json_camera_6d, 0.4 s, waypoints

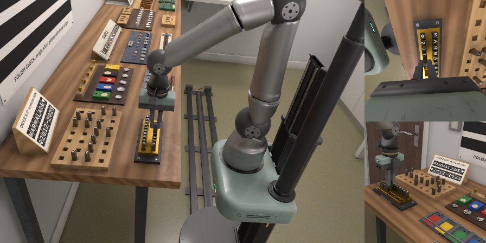R -89 9 975, -11 79 60, -99 -9 -7, 11. Base. Camera 687, 11 -79 -60
{"arm": {"position": [-0.089, 0.009, 0.975], "rotation": [0.004, 0.608, -0.794, -0.994, -0.086, -0.070], "gripper": 0.011}, "base": [0.000, 0.000, 0.000]}

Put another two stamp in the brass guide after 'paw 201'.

{"arm": {"position": [-0.091, 0.029, 0.991], "rotation": [0.004, 0.608, -0.794, -0.994, -0.087, -0.072], "gripper": 0.000}, "base": [0.000, 0.000, 0.000]}
